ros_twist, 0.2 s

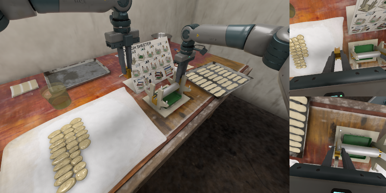R 739 -216 117, 0 0 -100, -64 77 0, 30. L 626 85 244, -1 0 -100, 65 -76 0, 21. Base. Head 0 42. Camera 140 0 516, 74 0 -67, 0 -100 0

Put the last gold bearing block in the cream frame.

right_twist: {linear: {x: -0.002, y: -0.002, z: 0.111}, angular: {x: 0.00, y: 0.00, z: 0.00}}
right_gripper: {position: 0.030}
left_twist: {linear: {x: -0.020, y: -0.256, z: 0.012}, angular: {x: 0.01, y: -0.03, z: -0.04}}
left_gripper: {position: 0.000}
cmd_vel: {linear: {x: 0.000, y: 0.000}, angular: {z: 0.00}}
head: {pan: 0.00, tilt: 0.00}
